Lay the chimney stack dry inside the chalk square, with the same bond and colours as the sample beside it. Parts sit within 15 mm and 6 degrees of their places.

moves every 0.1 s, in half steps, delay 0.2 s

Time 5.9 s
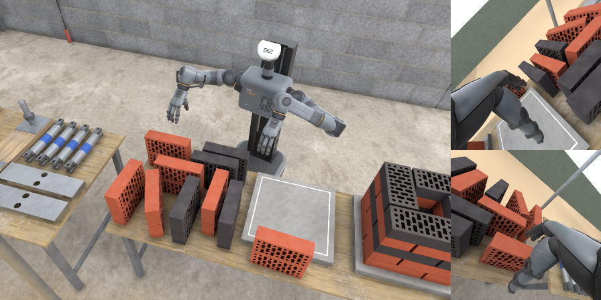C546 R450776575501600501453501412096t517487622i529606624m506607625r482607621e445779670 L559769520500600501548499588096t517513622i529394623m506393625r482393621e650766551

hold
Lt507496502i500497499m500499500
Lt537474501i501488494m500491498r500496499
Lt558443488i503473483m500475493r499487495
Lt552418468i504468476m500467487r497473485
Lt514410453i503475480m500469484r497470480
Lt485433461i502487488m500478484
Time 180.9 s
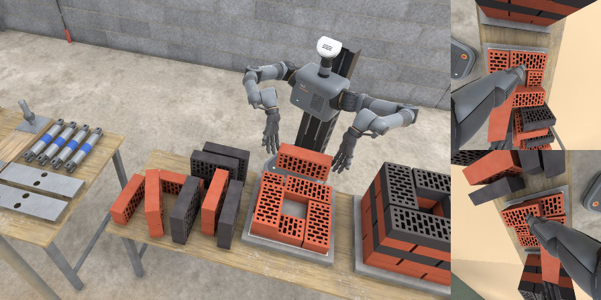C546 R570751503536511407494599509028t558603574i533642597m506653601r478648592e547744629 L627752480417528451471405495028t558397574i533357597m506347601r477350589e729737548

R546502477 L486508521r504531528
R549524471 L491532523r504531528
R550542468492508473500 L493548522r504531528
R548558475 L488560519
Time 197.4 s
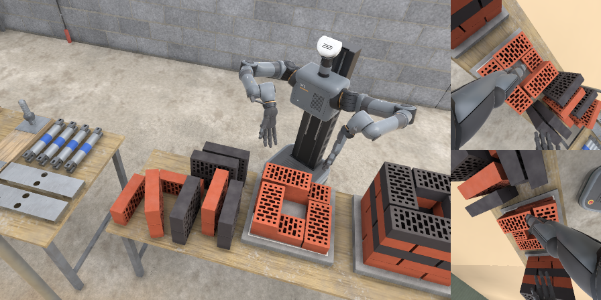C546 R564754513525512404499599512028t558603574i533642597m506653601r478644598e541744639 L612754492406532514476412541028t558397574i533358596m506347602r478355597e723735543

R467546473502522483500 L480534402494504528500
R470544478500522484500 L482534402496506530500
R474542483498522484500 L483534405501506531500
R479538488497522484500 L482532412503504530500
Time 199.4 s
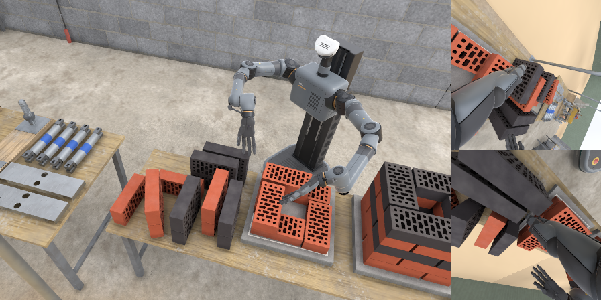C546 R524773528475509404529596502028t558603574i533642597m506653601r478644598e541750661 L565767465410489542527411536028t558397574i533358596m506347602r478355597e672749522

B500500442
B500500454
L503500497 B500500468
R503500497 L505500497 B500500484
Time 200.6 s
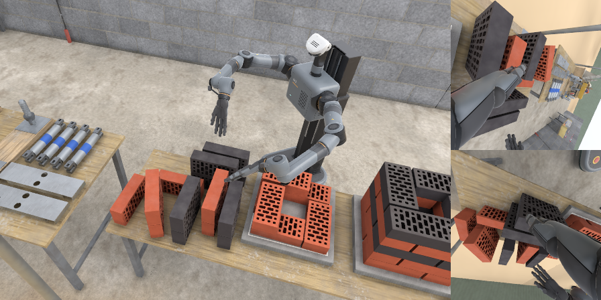C546 R488773556453509412529596495028t558603574i533642597m506653601r478644598e530750678 L513767485421489561535411530028t558397574i533358596m506347602r478355597e632749515

B559500505
B563500505
B565500505
B567500505
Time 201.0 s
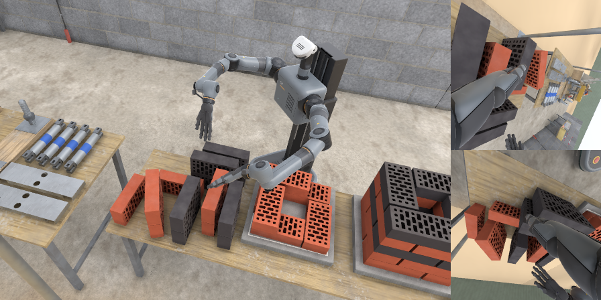C546 R466773544455509411529596495028t558603574i533642597m506653601r478644598e506750666 L493767474421489560535411530028t558397574i533358596m506347602r478355597e610749505

B567501506
B566501506
B564500504
B560500502
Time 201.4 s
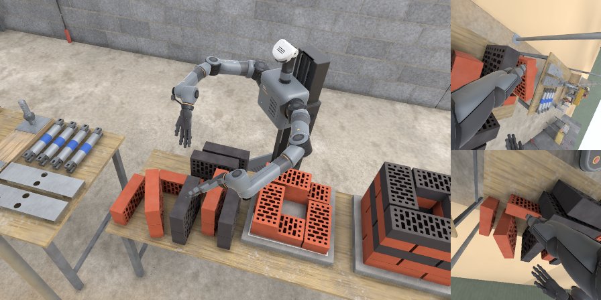C546 R438773528457509410529596496028t558603574i533642597m506653601r478644598e479750652 L466767458419489558534411531028t558397574i533358596m506347602r478355597e586749493

B556500504
B550500505
B544500504
B537500503
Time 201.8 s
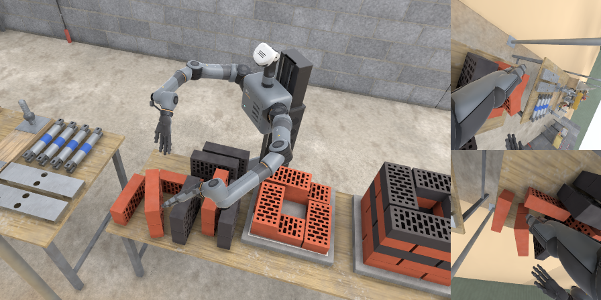C546 R416773516457509410529596496028t558603574i533642597m506653601r478644598e456750641 L444767446419489558534411531028t558397574i533358596m506347602r478355597e564749483

B529500503
B520500502
B511500501
hold
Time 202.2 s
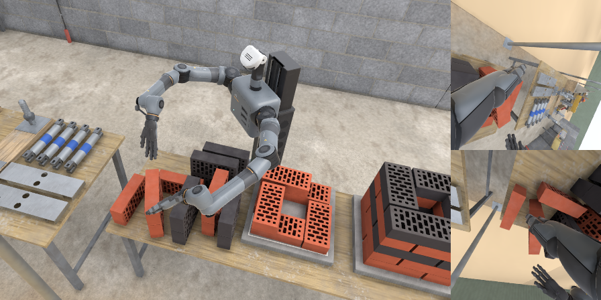C546 R404773509458509410529596496028t558603574i533642597m506653601r478644598e443750634 L434767440418489557533411531028t558397574i533358596m506347602r478355597e553749477

hold
hold
hold
hold
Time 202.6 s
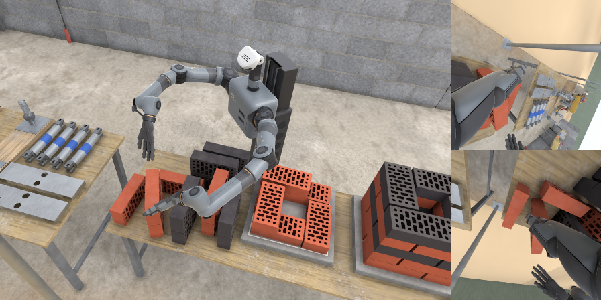C546 R404772509458509410529596496028t558603574i533642597m506653601r478644598e443750634 L434766439418489557534411531028t558397574i533358596m506347602r478355597e552749477

hold
hold
R497508505 L497508503
R493520506 L491520504
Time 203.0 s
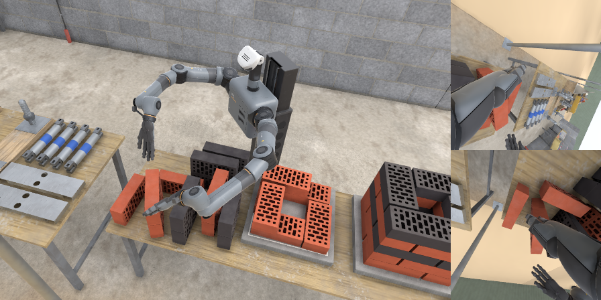C546 R404773509458509410529596496028t558603574i533642597m506653601r478644598e443750634 L433767439418489557533411531028t558397574i533358596m506347602r478355597e552749477

R491528506500502500500 L487528507500502500500
R491530506 L489532505
R495530505 L493530504
R498526502 L497524503
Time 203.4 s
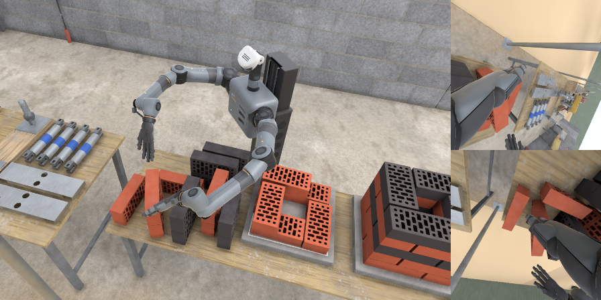C546 R403777510457509410529596496028t558603574i533642597m506653601r478644598e442753635 L431771441419489558534411531028t558397574i533358596m506347602r478355597e550752477

R498514500 L498514502
L500504500
R500500502
hold
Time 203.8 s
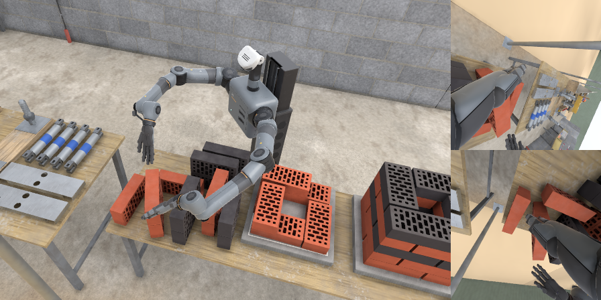C546 R402782510457509410529596496028t558603574i533642597m506653601r478644598e442755635 L431776441419489558534411531028t558397574i533358596m506347602r478355597e550753477

hold
hold
R502500498
hold
hold
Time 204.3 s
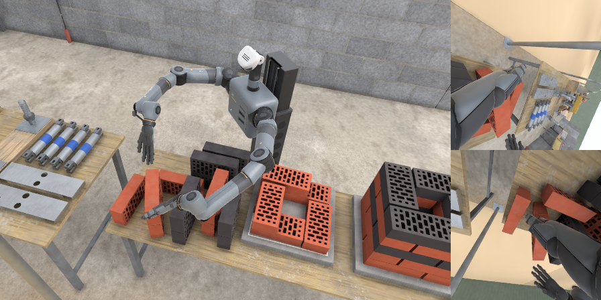C546 R402782510457509410529596496028t558603574i533642597m506653601r478644598e442754635 L431776441419489558534411531028t558397574i533358596m506347602r478355597e550753477

hold
R505506503 L504508501
R509516504 L506518501
R509528504 L508532500
R507538503 L508542498
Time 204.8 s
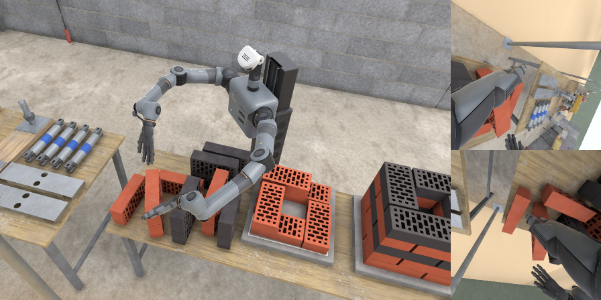C546 R403783511457509410529596496028t558603574i533642597m506653601r478644598e442755636 L431778441419489557534411531028t558397574i533358596m506347602r478355597e551754476

R504544501 L504548499
R502542498 L499546504
R500530492498502498500 L496536511504502499500
R500514482496502499500 L492520520508504500500
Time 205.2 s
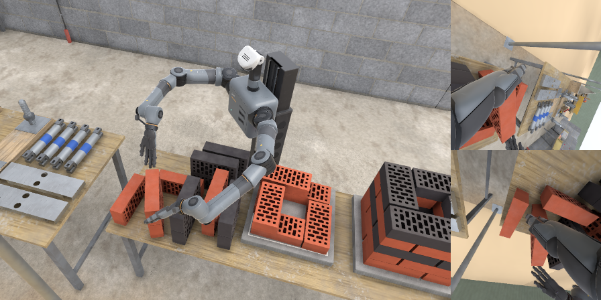C546 R404792511457509410529596496028t558603574i533642597m506653601r478644598e442759636 L432787441419489558534411531028t558397574i533358596m506347602r478355597e551758476

R499498469493504497500 L489504533513506501500
R498488462491506496500 L485496542517508502500e492494502
R500484463489506496500 L482492547519510502500e490498502
R506484462487506497500r500497504 L479496554522510499500e490500502
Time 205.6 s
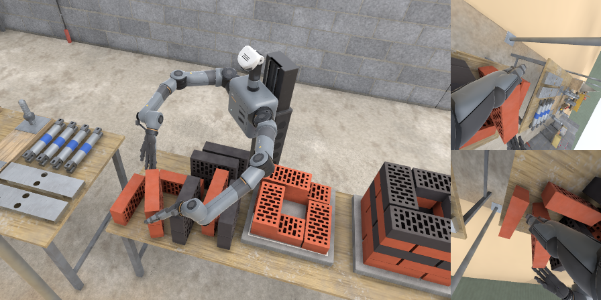C546 R403793506455507411530595492028t558603574i533642597m506653601r478648592e442760632 L431789445421484559536410525028t558397574i533358596m506347602r477350590e550758476

R510484463487508495500r501492511 L482498549r501507510e490504500
R513482466r501489516 L485494544525506501500r502515521e496502501
R511476469482510494500r502486519 L482486539r502517524e494504501
R508468470480512492500r502483522 L481478535m500501501r502519527
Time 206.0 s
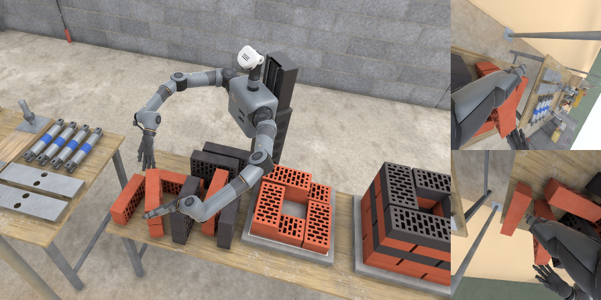C546 R402792504457508410530595494030t558603574i533642597m506656598r477655581e443761629 L429786448422485561536410524029t558397574i533358596m506346600r477343577e550757476

R504462470477516491500m500495506r502482524 L483474533527502502500r503522529
R504456472r502479527 L489470533m500502502r503524531
Rr503477529 L489472535m500503503r503527534
R507470478m500493509r503478528 Lm500504504r503526535
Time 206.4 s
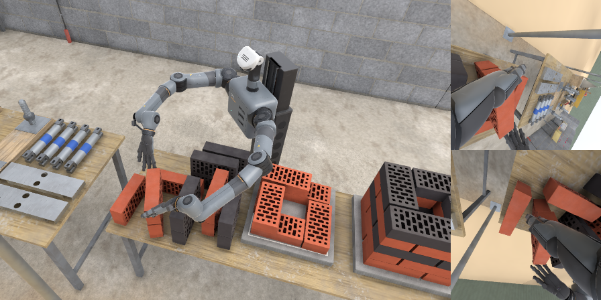C546 R402789502458509410531595495030t558603574i533642597m506658595r477656579e443760628 L428785447422486561535409524029t558397574i533358596m506345598r476342575e549757476

Rr503473531 L485478542m500504505r504531537
Rm500492509r503474531 Lm500503504r504531537
Rm500490511r503470533 L485476542526504506500m500503504r504536540
R507474478r503470532 Lm500504505r504538540
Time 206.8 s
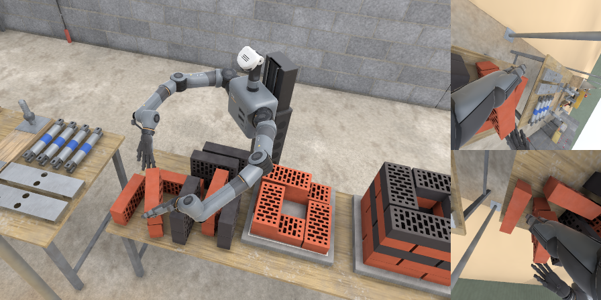C546 R402789502458509410531595496030t558603574i533642597m506656598r477654582e443759628 L428785447421486560534409524029t558397574i533358596m506346600r477343577e549756476

Rm500492509r504467532 Lr505541541
Rm500493508r504468531
Rr504467531 L485476544m500504504
Rr504465531 Lr504538539
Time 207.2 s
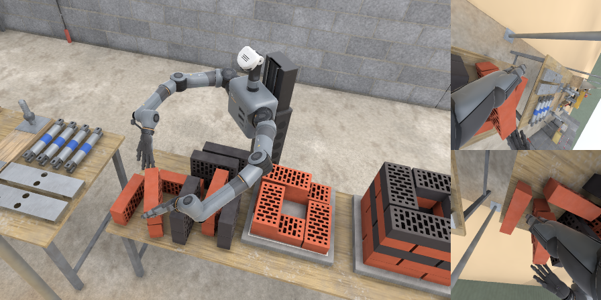C546 R401789503459510409531595496027t558603574i533642597m506652603r477651587e443759628 L428785447421487560534409525028t558397574i533358596m506347601r477344579e549756476

Rm500495505r504465530 Lr505540539
Rm500495504
Lr504538539
R508470474m500497502 L484472547m500504504r505540539
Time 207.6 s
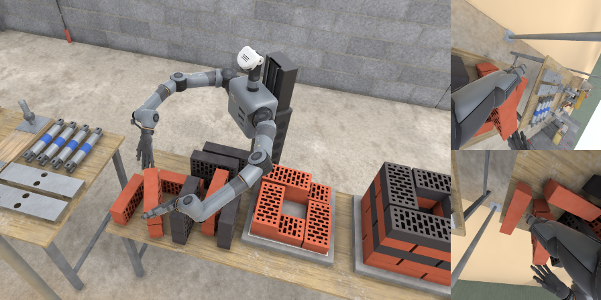C546 R401789503459510409531595497026t558603574i533642597m506649606r478649590e443759628 L428785446421487560534410525028t558397574i533358596m506347601r477344579e549756476

R508454474m500499501r504466528 L486456546r504538539
R508434474 L486436546r505540540
R509412475m500499500 L486412548m500504505r504538539
R509394475m500500499 L488394548m500505506r505540540
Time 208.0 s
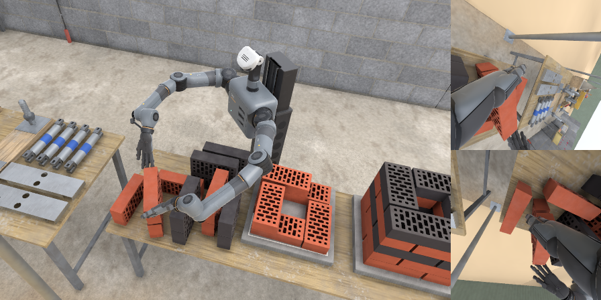C546 R401783503459510409531595497026t558603574i533642597m506649606r478649590e443758628 L428780446421487560534409525028t558397574i533358596m506347600r477344578e549755477

R509382477m500501499 L488378548528504506500m500505506r504538539
R509378477476518493500 L486374548r505540540e492462508
R506388482478516493500 L486386556529500502500r504538539
R506404488478512495500m500501499 L486402565532496495500r505540540
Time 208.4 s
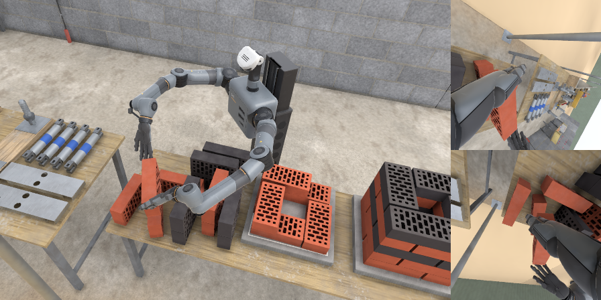C546 R401764503460510409531595497026t558603574i533642597m506650604r478649590e445749627 L428760447421488560533409526028t558397574i533358596m506347601r477344579e549747478

R503426497479508497500m500502499 L484426575535492490500r504538539
R501446504481506496500m500503497 L483444582536488486500r505540540
R500460508483504498500 L483462588537482481500r504538539
R500470508484504500500 L483470590538478479500r505540539
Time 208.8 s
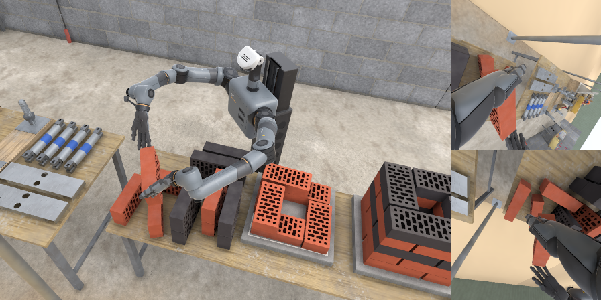C546 R400755507466512407530595501028t558603574i533642597m506652603r478649590e445745628 L427751452415495553521405525028t558397574i533358596m506348602r477344579e552739479

R502474508481502498500 L487476589538478479500r504538539
R506474507481500498500 L489478587541476481500r505540539
R508474508483500498500 L490482584543474482500m500502502
R510474508483500498500 L492484582543474482500m500501501r504538538
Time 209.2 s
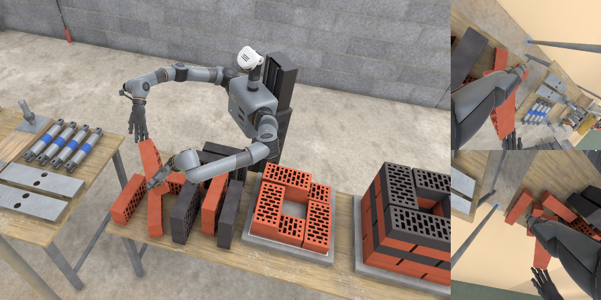C546 R398753515476514404524597508028t558603574i533642597m506653601r478649590e444746632 L427752462408508538499402519027t558397574i533358596m506350604r477345580e554732482

R512474506481500496500 L495484579543472482500r504539537
R514476507481500496500 L497486577544468484500m500499499
R518476506483500496500 L498488574544468486500m500499498r504536535
R520476506483500496500 L500488574544466488500m500497497r504536534e496478511
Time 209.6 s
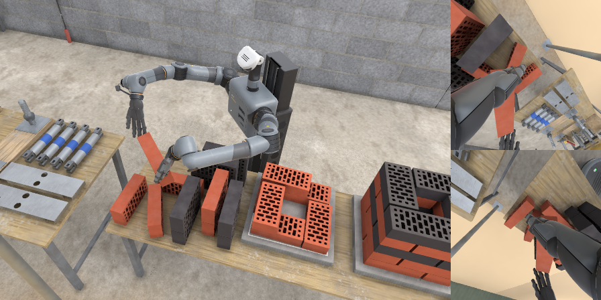C546 R396753523487516402516598514028t558603574i533642597m506653601r478649590e443746637 L429755471406524524476403502027t558397574i533358596m506350605r477348585e554728484

R520476506482498494500 L502488573544464488500
R522476507482498492500 L504492573545462490500m500498498
R524476507482498492500 L506494570545462490500
R526476506482498492500 L507494568545460492500
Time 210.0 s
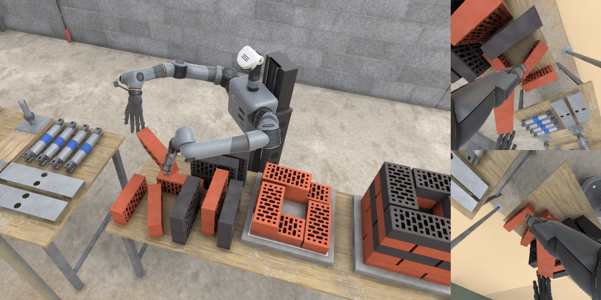C546 R395752530495517402509598516028t558603574i533642597m506653601r478649590e442747642 L433758479407534514464408485028t558397574i533358596m506347602r477350589e555724486

R526476508482498492500 L509496568543458492500r504531527
R527476510483498489500 L511498569543458492500
R529478510483496489500 L513498569544458494500r504532526
R529478512483496489500 L515500568544456496500
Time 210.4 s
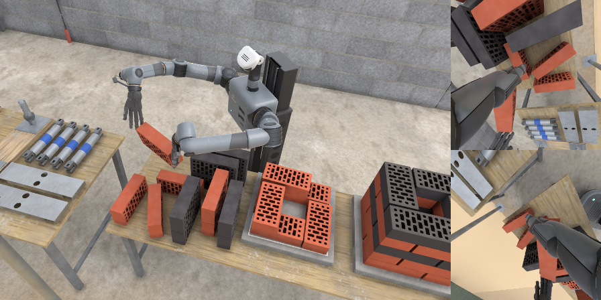C546 R394752538505517402500599517028t558603574i533642597m506653601r478649591e442748647 L440764491412546506455420460028t558397574i533358596m506347602r478352593e556723486

R531478511483496487500 L517500566544454496500r504532525
R532478513483496487500 L517500566542454495500
R533478511484496485500 L514498562540456497500
R533478509486498485500 L509498557536456498500
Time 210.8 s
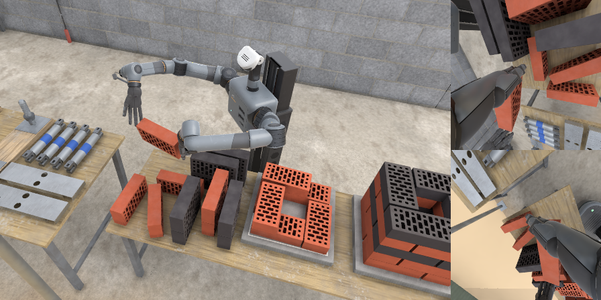C546 R395751544513516402493599515028t558603574i533642597m506653601r478648592e442750653 L446768501416553501457433440028t558397574i533358596m506347602r478356597e561724486

R533480503486500483500r503469525 L502496545531460499500r503528521
R532480497485502481500 L497494533527464502500
R532482489 L490488521r503527520
Rr504467526 Lr503526519
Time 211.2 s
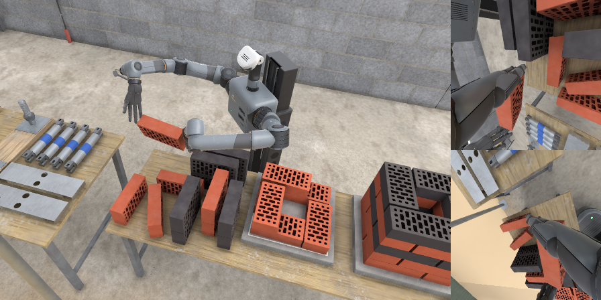C546 R395751549519514403488599512028t558603574i533642597m506653601r478648592e442751657 L451771510419558500461445426028t558397574i533358596m506347601r478358600e564725485

L482482504512472506500r503525518
Rr503470525 Lr503524518
hold
Lr503523518
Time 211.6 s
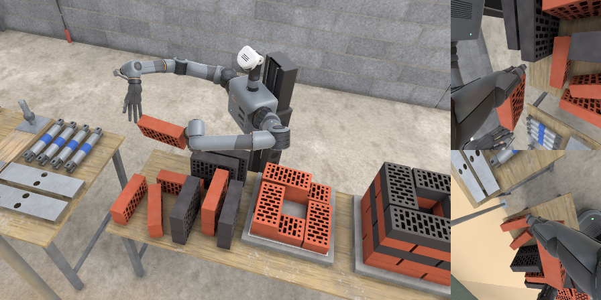C546 R395751549519514403488599512028t558603574i533642597m506653601r478647593e442752657 L451771510419558501460446426028t558397574i533358596m506347601r478358600e565726485

Rr503469525 Lr503522517
B500500501
Lr503522517 B500500507
B500500517
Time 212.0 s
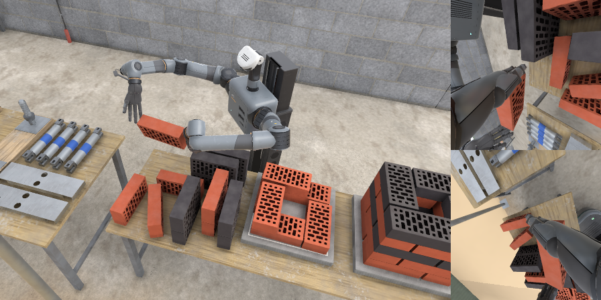C546 R395751549519514403488599511028t558603574i533642597m506653601r478648592e442752657 L451771510419558500461446426028t558397574i533358596m506347602r478357599e565726485

Lr503521517 B499500530
R536478478 B499500542
L487482499 B499500552
R536480480 Lr502521517 B498500559
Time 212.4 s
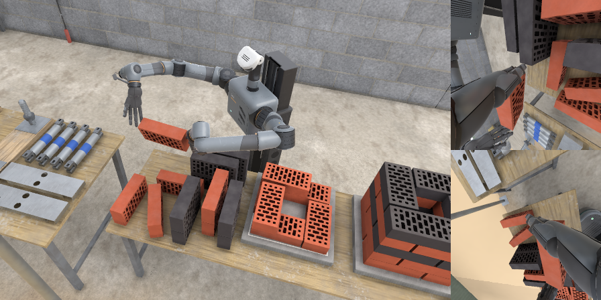C546 R402751534529514405487599511028t558603574i533642597m506653601r478648592e439752648 L461771501419558492469446422028t558397574i533358596m506347601r478357598e575726486

R535482482 Lr502520517 B498500565
L484482502 B498500571
R536478488495506477500 L484482500510472508500r502520516 B498500576
B498500578
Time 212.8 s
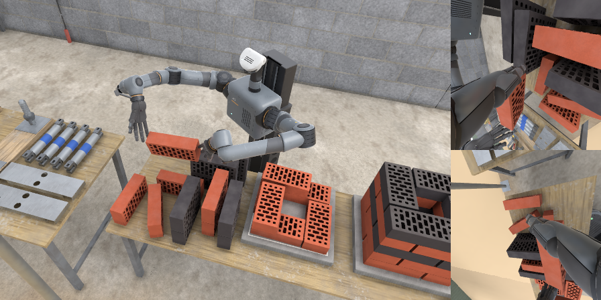C546 R421751504548514413485599508028t558603574i533642597m506653601r478648593e434751624 L485771484422558476485445417028t558397574i533358596m506347602r478356597e599726492

B498500578
B498500577
B498500574
B499500569
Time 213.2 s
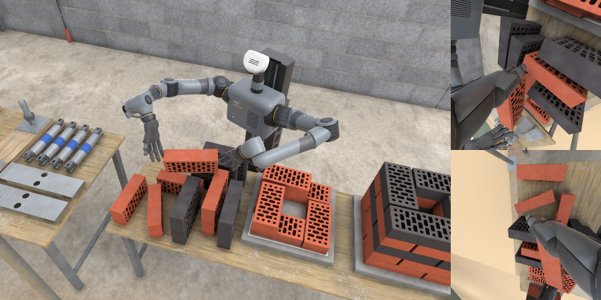C546 R446751478565515425483598505028t558603574i533642597m506653601r478647593e434751595 L513771471428557460503446416028t558397574i533358596m506347601r478356597e626726505

B499500563
B498500555
B498500546
R533480511 L483480496 B499500535
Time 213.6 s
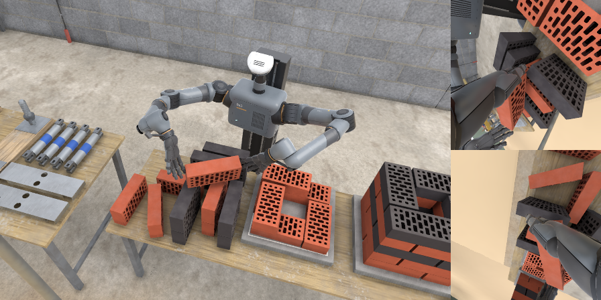C546 R474751459578515439483599502028t558603574i533642597m506653601r478647593e440751571 L541771466437557447520446418028t558397574i533358596m506347601r478356597e645726521

R531480511507508476500 B500500525
R529482510 L479482490 B500500513
R527482512 L479482490 B500500507
B500500514
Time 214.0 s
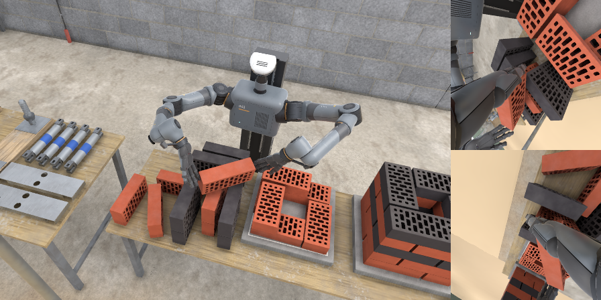C546 R487751453583514446483599500028t558603574i533642597m506653601r478647593e443752562 L553771465442557442526446420028t558397574i533358596m506347601r478355596e652726529

Lr503521518 B500500525
R541480509 L490482490 B500500528
B500500517
R535480511 L487484489r503522519
